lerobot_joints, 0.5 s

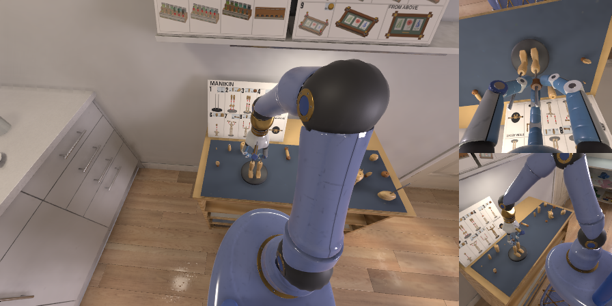R joints -14 20 -1 119 1 41 -40, 443 92 170, 1 1 -100, 62 79 1, 17, tips 0 -15 147, 15 9 146, -15 9 147. Torso joints 576. Base. Camera 12 157 789, 57 5 -82, 9 -100 0
{"j1.pos": -14.4, "j2.pos": 20.1, "j3.pos": -1.3, "j4.pos": 118.6, "j5.pos": 1.1, "j6.pos": 40.8, "j7.pos": -39.7, "grip.pos": 12, "thumb_x.pos": 0.0, "thumb_y.pos": -14.6, "thumb_z.pos": 146.6, "index_x.pos": 14.7, "index_y.pos": 9.0, "index_z.pos": 146.3, "middle_x.pos": -15.1, "middle_y.pos": 8.7, "middle_z.pos": 146.8, "t1.pos": 576.0, "forward.pos": 0.0, "left.pos": 0.0, "turn_left.pos": 0.0}

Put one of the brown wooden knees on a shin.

{"j1.pos": -14.0, "j2.pos": 25.6, "j3.pos": -0.9, "j4.pos": 120.2, "j5.pos": 1.3, "j6.pos": 33.5, "j7.pos": -39.8, "grip.pos": 1, "thumb_x.pos": 0.0, "thumb_y.pos": -9.1, "thumb_z.pos": 144.0, "index_x.pos": 7.1, "index_y.pos": 5.7, "index_z.pos": 142.7, "middle_x.pos": -7.6, "middle_y.pos": 4.8, "middle_z.pos": 143.2, "t1.pos": 576.0, "forward.pos": 0.0, "left.pos": -0.1, "turn_left.pos": 0.0}
